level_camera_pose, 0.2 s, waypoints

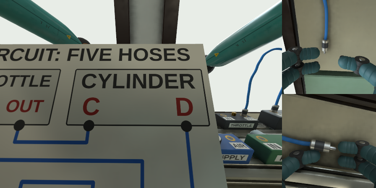R 234 233 385, 0 100 5, 97 -1 22, 24, tips 0 -21 130, 12 20 131, -12 20 130. L -247 171 395, -10 99 0, -1 -1 -100, 25, tips 0 21 129, 12 -21 130, -12 -20 130. Base. Camera 234, 0 28 96, 100 0 0
R558558346500600505597499522024t500500500i500500500m500500500 L438543349490599500499499400025t500500500i500500500m500500500 B500500500

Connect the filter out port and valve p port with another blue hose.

R558558348500600505593499536024
